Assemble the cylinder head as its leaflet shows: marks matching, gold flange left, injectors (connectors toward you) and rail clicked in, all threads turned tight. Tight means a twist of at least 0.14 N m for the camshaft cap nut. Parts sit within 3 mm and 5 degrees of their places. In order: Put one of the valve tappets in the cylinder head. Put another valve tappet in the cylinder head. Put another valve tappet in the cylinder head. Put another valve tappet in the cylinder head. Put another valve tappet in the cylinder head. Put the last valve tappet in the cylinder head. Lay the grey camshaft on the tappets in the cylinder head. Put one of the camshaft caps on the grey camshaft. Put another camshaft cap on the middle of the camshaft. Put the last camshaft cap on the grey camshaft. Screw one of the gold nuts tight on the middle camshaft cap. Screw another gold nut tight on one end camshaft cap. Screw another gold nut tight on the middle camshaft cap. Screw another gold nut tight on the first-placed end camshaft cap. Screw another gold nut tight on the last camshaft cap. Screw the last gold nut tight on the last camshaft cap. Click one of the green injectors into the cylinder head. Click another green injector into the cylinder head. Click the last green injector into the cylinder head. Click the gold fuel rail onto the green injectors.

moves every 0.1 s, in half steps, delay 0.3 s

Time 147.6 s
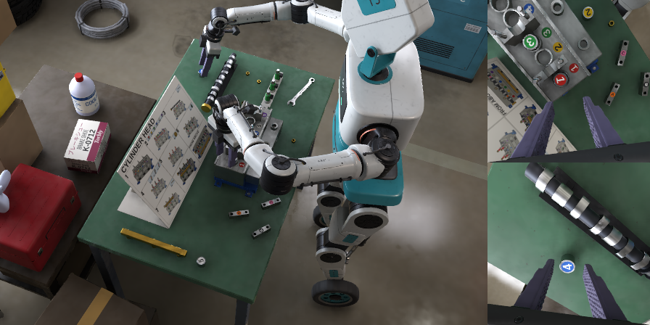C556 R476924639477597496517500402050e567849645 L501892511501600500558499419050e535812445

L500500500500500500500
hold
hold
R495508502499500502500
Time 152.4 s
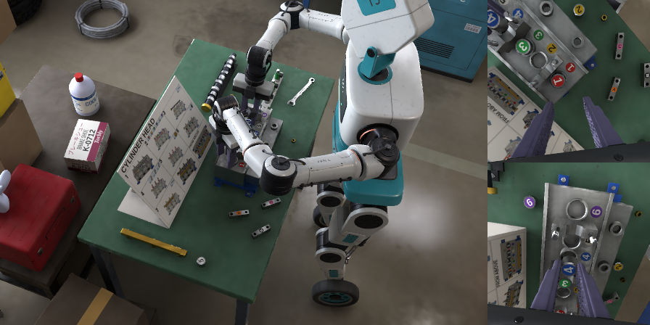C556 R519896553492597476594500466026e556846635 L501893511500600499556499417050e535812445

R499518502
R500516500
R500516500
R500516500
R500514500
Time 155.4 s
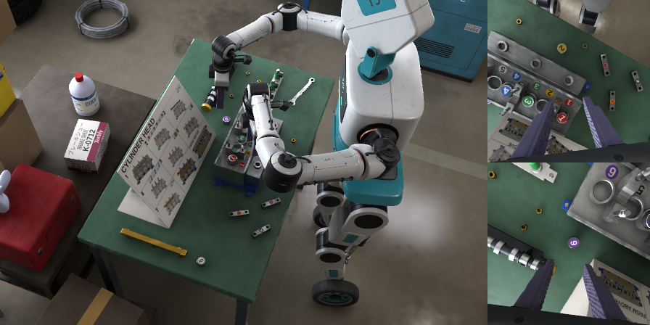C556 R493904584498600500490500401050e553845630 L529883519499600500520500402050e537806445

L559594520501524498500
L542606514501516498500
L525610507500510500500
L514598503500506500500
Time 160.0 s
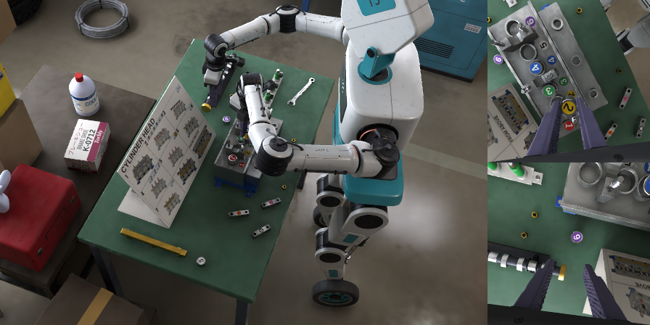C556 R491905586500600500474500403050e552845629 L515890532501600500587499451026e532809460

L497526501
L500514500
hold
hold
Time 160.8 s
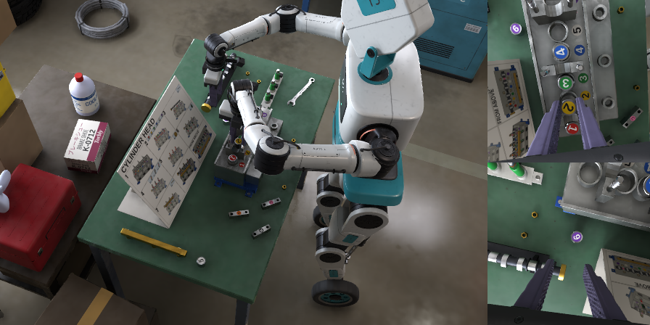C556 R491905586500600500474500403050e552845629 L512897532500600500594500466026e531813461

L500518500
L499516502
L499516502
L500516500
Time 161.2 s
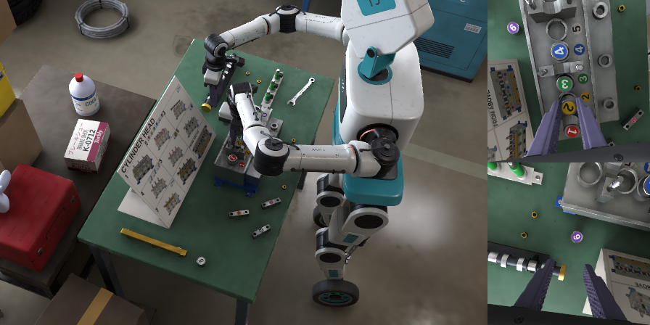C556 R491905586500600500474500403050e552845629 L512900532501600500594500466026e531815461

L500510500
L500504500
hold
hold
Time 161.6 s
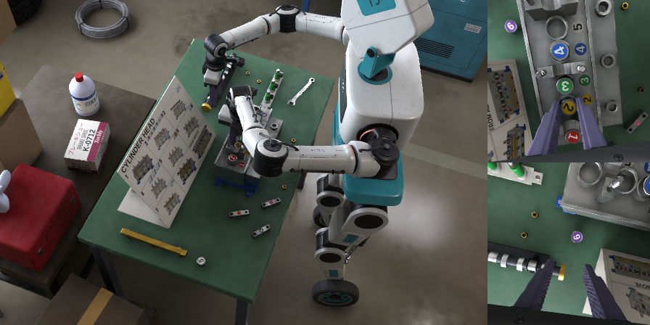C556 R491905586500600500474500403050e552845629 L512903532501600500594500466026e530817462

L500500500500500500516
hold
hold
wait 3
R505506498500498500500 L500494500
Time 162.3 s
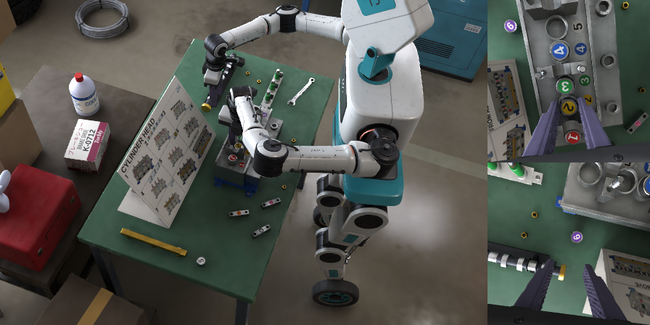C556 R491905586500600500474500403050e552845629 L512904532500600500594500466042e530817462

R511516493500496500500 L500480500
R524534488499490502500 L501458498
R538556480499482502500 L501436498e507462492
R541566477500480500500 L497416490500496500508e511452487
R536566479500482500500 L493398478500490500500e516448476
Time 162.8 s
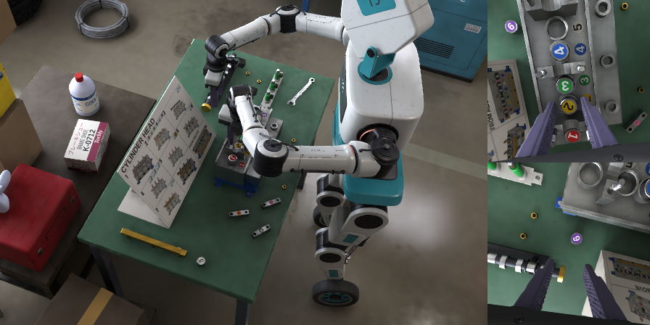C556 R494909585500600500478500402050e553847630 L512899532500600500594500466042e531814461

R525556486500488500500 L491400460500484500500e519452467
R511540493 L487416444498478499500
R503522499 L483444427499470497500
L478472412501464498500
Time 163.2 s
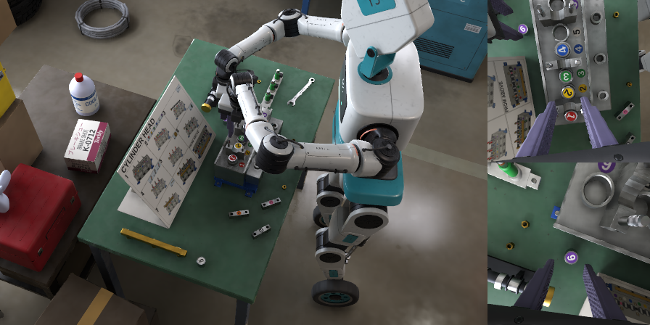C556 R501921581500600500490500401050e557854631 L511881528500600501596500471042e534803455

L477504403500462500500e524504430
L476532401498460499500e526512431
R500500500 L477556403498460499500e524524436
L477574408498464499500e522536442
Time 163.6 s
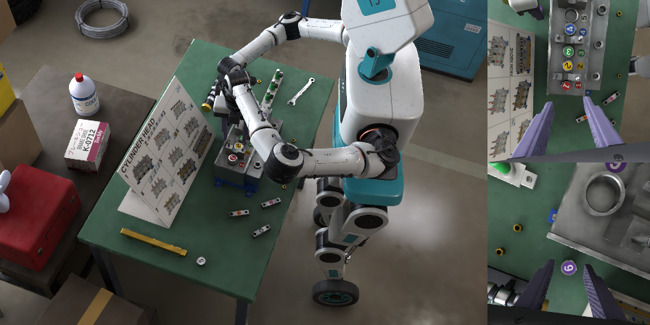C556 R501925580500600500491500400050e557855631 L507871512500600501600500494050e540801441

L480582418500468500500e518540451
L482588429500472500500e514540463
L485584443499476502500e510536474
L488574457499482502500e507532481
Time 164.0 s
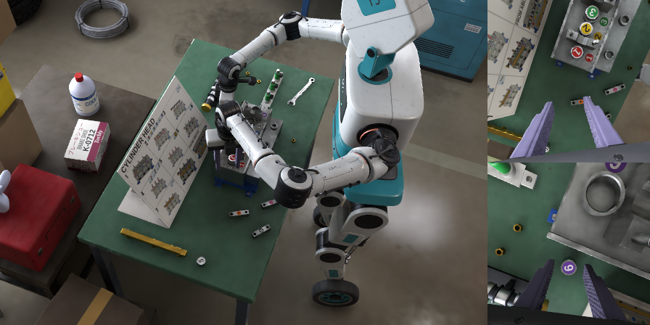C556 R501925580500600500491500400050e557855631 L502884491500600501597500523050e544809428

L493556474499490502500
L497536486500494500500
L500520494
hold
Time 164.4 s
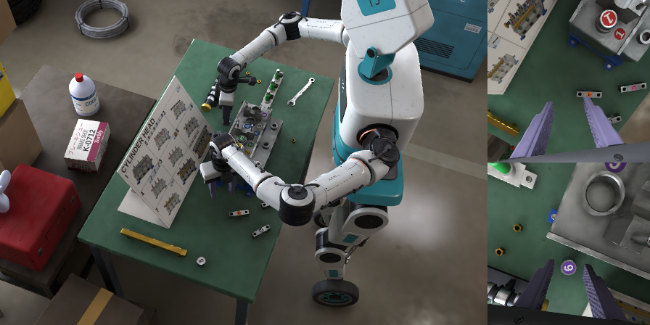C556 R501925580500600500491500400050e557855631 L499901480500600501592500538050e546816424

L500502500
hold
hold
R498508499
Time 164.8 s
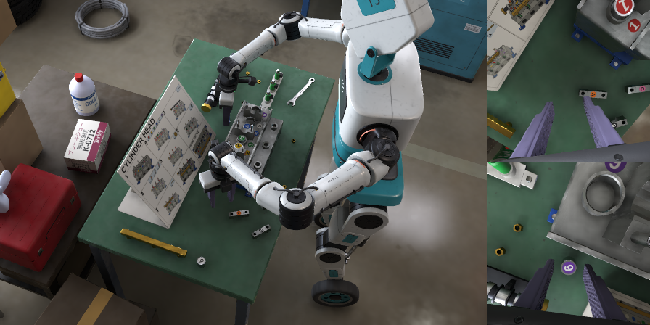C556 R501925580500600500491500400050e557855631 L499905478500600501592500540050e546817423

R498514499499498497500
R498514499
R498510499500500500500
R500506500
R500506500
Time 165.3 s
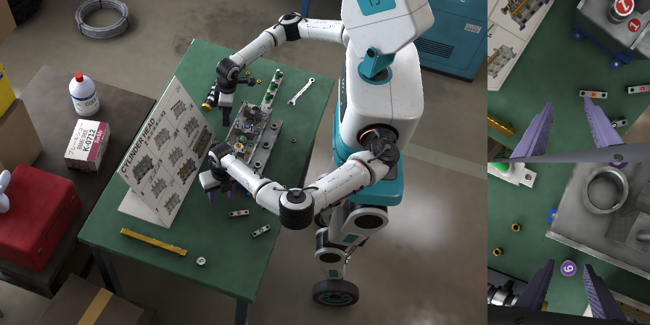C556 R501927580501600500492500400050e557856630 L499905478500600501592500540050e546817424

hold
hold
R500500500500500500460
R500500500500500500460
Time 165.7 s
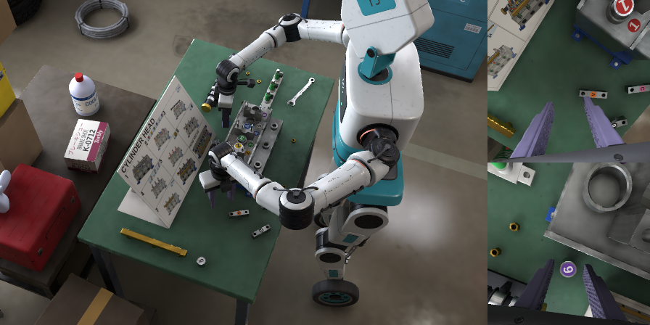C556 R501928580500600500491500400050e557856630 L499905478500600501592500540050e546817424

R500500500500500500460
hold
R500500500500500500471
hold
hold
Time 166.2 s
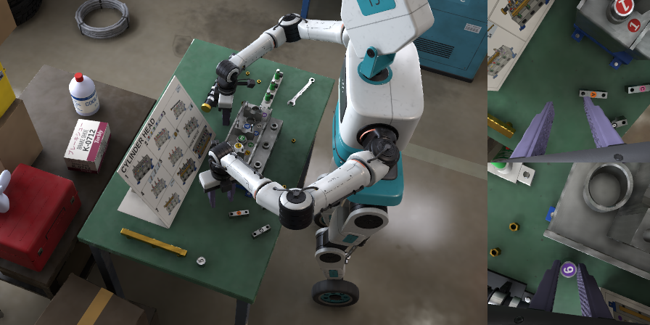C556 R501928580500600500491500400026e557856630 L499905478500600501592500540050e546817424

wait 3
R500484500
R502466501500498500500
R502438501500490500500
R504412500500480500500
R512394496500470500500
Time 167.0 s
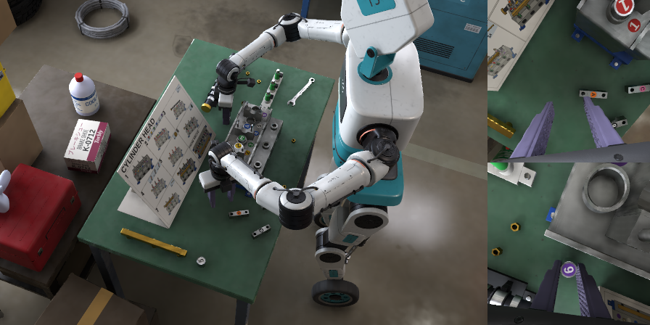C556 R501925580500600500492500400026e557855631 L499905478500600501592500540050e546817424

R524388494501460498500
R533390491501450498500
R540396490501444498500e494436515
R552408488501440498500e502420524
